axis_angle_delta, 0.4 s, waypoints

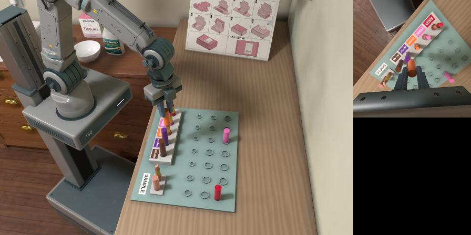R 486 30 187, 0 0 -100, 34 94 0, 19. Camera 927 -548 912, -39 57 -72, 86 51 -6

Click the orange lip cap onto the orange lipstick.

position: -2.4 3.1 -1.7; rotation: 0.69 0.72 0.10 0.3; gripper: 0.0
